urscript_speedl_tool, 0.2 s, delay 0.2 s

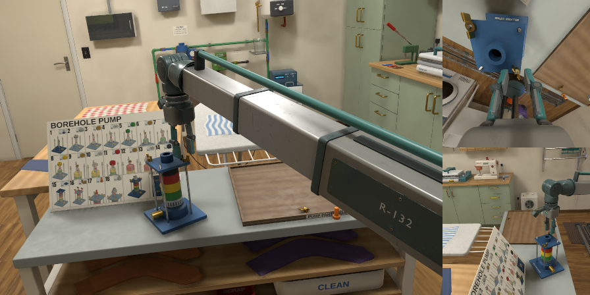R -134 365 990, 0 100 0, 79 0 62, 31. Camera 581, -3 35 94, 100 8 0

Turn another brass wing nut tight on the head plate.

speedl(in_tool([0.000, 0.000, 0.002, 0.00, 0.00, 0.34]), a=5)
rq_move(234)
